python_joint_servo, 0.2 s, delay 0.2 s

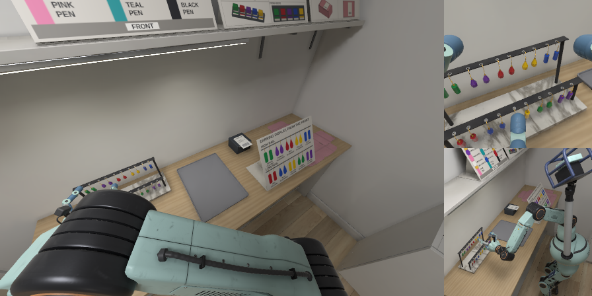R joints -60 48 88 -95 85 -96, 491 393 258, 91 -39 -12, -39 -74 -55, 107, tips 0 -61 147, 53 31 147, -54 31 147. Torso joints 284. Base. Camera 41 167 739, 61 -38 -69, -53 -85 0
arm.servo_j([-1.040, 0.845, 1.542, -1.660, 1.483, -1.683])
arm.gripper.move(0.107)
arm.move_thumb(0.000, -0.061, 0.147)
arm.move_index(0.053, 0.031, 0.147)
arm.move_middle(-0.054, 0.031, 0.147)
torso.move(0.284)
base.move(0.000, 0.000, 0.000)

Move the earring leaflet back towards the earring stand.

arm.servo_j([-0.954, 0.718, 1.708, -1.539, 1.483, -1.626])
arm.gripper.move(0.075)
arm.move_thumb(0.000, -0.049, 0.147)
arm.move_index(0.036, 0.021, 0.144)
arm.move_middle(-0.037, 0.022, 0.146)
